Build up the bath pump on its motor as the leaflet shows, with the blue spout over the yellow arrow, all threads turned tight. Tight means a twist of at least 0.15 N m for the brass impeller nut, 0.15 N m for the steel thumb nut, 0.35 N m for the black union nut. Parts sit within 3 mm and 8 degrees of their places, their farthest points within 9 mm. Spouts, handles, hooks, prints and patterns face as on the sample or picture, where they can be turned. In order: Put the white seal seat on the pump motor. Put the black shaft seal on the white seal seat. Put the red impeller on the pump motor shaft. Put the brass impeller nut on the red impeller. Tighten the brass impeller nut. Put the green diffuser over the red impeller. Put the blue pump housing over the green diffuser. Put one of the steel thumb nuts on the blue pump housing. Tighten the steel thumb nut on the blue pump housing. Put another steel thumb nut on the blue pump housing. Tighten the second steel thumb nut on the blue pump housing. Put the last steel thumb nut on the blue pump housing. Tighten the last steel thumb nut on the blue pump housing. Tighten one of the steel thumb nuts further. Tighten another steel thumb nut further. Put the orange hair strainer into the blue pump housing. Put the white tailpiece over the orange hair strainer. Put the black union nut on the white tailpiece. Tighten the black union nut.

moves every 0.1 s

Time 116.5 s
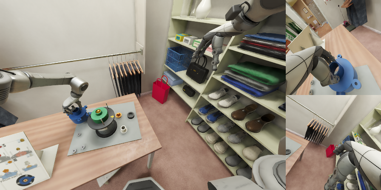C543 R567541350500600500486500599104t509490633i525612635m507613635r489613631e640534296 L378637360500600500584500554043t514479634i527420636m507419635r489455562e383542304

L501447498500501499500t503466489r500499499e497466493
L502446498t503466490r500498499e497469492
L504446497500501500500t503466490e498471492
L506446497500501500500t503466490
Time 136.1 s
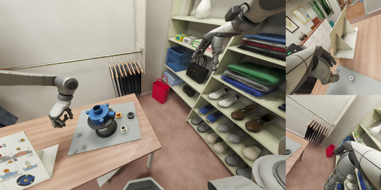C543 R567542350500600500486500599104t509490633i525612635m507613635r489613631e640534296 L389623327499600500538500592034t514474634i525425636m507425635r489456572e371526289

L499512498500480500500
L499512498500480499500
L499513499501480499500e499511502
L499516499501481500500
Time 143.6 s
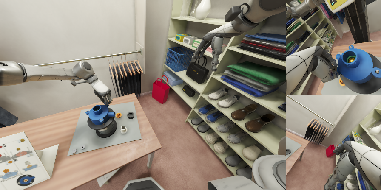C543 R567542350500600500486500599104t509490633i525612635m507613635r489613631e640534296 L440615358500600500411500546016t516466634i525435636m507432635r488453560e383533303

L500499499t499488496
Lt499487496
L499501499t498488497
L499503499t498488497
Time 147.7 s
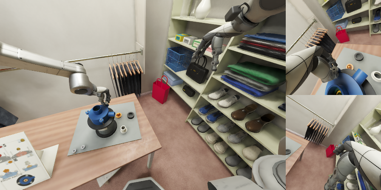C543 R567542350500600500486500599104t509490633i525612635m507613635r489613631e640534296 L441616358496600493475493403018t516467634i526435636m507432635r488453560e385506295

L499499497500494500500m500499500
L499500497500486501500t500501500i499499500
L499500498500469502500t500501500i499499500m500499500e510508513
L500499499502453503500t499504500i499497500m500497500
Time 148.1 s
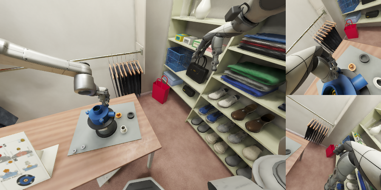C543 R567542350500600500486500599104t509490633i525612635m507613635r489613631e640534296 L440616358497600492506492400021t516468634i525432636m507430635r488453560e387507297

L500500499502446504500t499504500i500493500m500495500r500502504
L500500500502445505500i500493499m500495500r501503507
L501500499502445505500m500498500r501503507e544508530
L501499499502445505500t500501500i500499500m500501500r500501506
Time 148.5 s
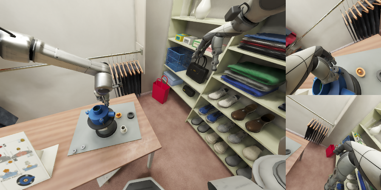C543 R567542350500600500486500599104t509490633i525612635m507613635r489613631e640534296 L440616358497600493575498434030t515471634i525425635m507425635r489456567e401510308

L500499499502445505500i500501500r500500504
L500499499502445505500r500500503
L499500499502445505500e528523519
L499500499502445504500i500501500r500500501e525522516
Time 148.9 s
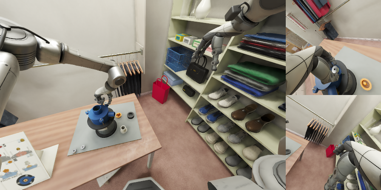C543 R567542350500600500486500599104t509490633i525612635m507613635r489613631e640534296 L440615358496600493600505506030t515472634i525426635m507426635r489456571e413517316

L499500499502445504500r500500501
L500499499502445503500
L499500499502445503500e503528508
L498500499502445503500
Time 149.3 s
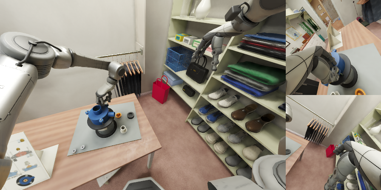C543 R567542350500600500486500599104t509490633i525612635m507613635r489613631e640534296 L440615358496600494573507568028t515472634i525427635m508428635r489456571e417526320

L498501497502446503500m499498501
L498501496502446503500m499497501
L498500497503446503500
L498500499503445503500
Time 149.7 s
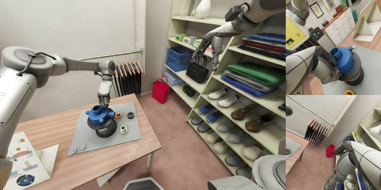C543 R567542350500600500486500599104t509490633i525612635m507613635r489613631e640534296 L440616358495600493494506600030t515472634i525427635m507426635r489456571e410535319

L498500499503445503500
L498500498502445503500m500501500
L499499498503445503500
L499499498503445502500
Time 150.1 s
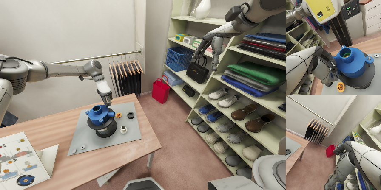C543 R567542350500600500486500599104t509490633i525612635m507613635r489613631e640534295 L440616358494600493425501567029t515472634i525427635m507427635r489456571e394536312

L499498498503445502500
L499498498503445502500e462484467
L500499498504445503500
L500498498504451503500
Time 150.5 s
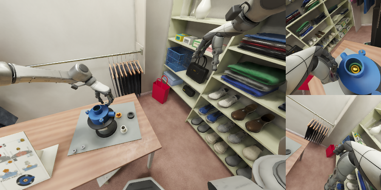C543 R567541350500600500486500599104t509490633i525612635m507613635r489613631e640534296 L440616358495600492400494495029t515472634i525427635m507427635r489456571e379529299

L500498498503470501500
hold
hold
hold
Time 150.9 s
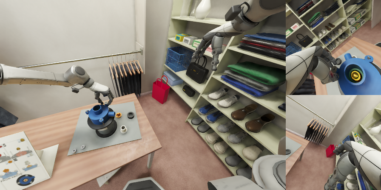C543 R567542350500600500486500599104t509490633i525612635m507613635r489613631e640534296 L440616358496600493403494478029t515472634i525427635m507427635r489456571e375526294

L500499499500502499500t500497500i500501500m500503500
L499499498500505499500t501495500i500504500m500505500
L499499498500513499500t501495500m500505500
L499500498499522499500t501495500i500504500m500504500
